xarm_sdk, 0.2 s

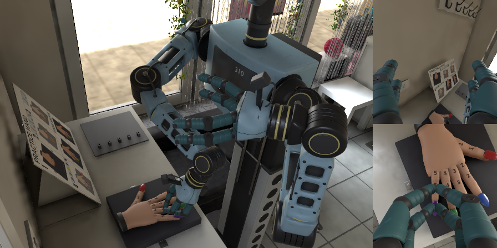R 370 111 979, 38 -18 -91, -43 -90 0, 0, tips 19 -5 131, 19 7 131, -19 6 132, -19 -6 131. L 411 231 1451, 61 -79 -10, -78 -62 11, 112, tips 19 66 131, 19 -66 131, -19 -66 131, -19 66 131. Base. Camera 695 618 1804, -44 -63 -63, -85 53 6
right.set_servo_cartesian([370.1, 110.9, 979.3, 180.0, -24.7, -25.8])
right.set_gripper_position(0)
right.move_thumb(18.6, -5.1, 131.3)
right.move_index(18.6, 7.4, 131.3)
right.move_middle(-18.6, 5.8, 131.5)
right.move_ring(-18.6, -6.4, 131.5)
left.set_servo_cartesian([410.8, 231.4, 1451.3, 132.0, -81.7, -3.9])
left.set_gripper_position(850)
left.move_thumb(18.6, 66.1, 131.0)
left.move_index(18.6, -66.2, 131.0)
left.move_middle(-18.6, -66.2, 131.0)
left.move_ring(-18.6, 66.2, 131.0)
base.move(0.0, 0.0, 0.0)

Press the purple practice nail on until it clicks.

right.set_servo_cartesian([370.8, 111.1, 970.7, 180.0, -24.7, -25.7])
right.set_gripper_position(2)
right.move_thumb(18.6, -1.3, 129.9)
right.move_index(18.6, 1.6, 129.1)
right.move_middle(-18.6, 0.8, 128.6)
right.move_ring(-18.6, -1.4, 128.5)
left.set_servo_cartesian([411.0, 231.4, 1451.2, 132.3, -81.8, -4.3])
base.move(0.1, -0.1, 0.0)
